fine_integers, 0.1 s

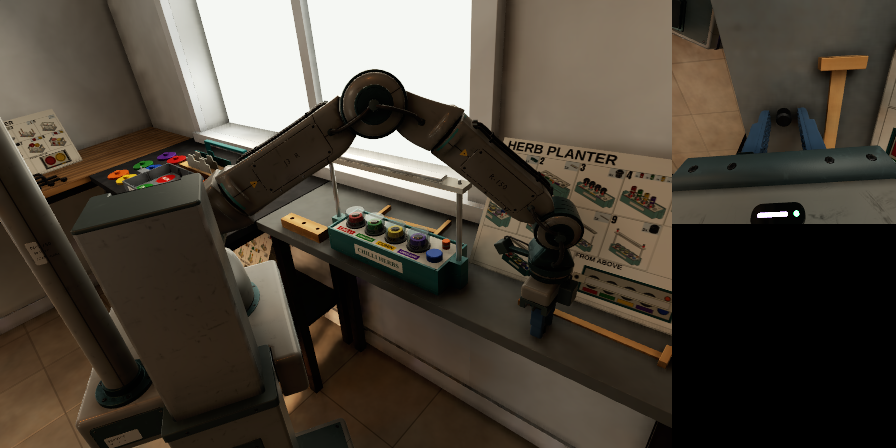R -140 -578 16, 0 0 -100, 49 -87 0, 32. Base. Camera -617 -125 624, 85 -17 -50, -27 -95 -14
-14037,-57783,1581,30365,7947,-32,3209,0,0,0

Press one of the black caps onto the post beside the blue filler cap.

-14036,-57800,1593,30356,7951,-44,216,2,-5,0
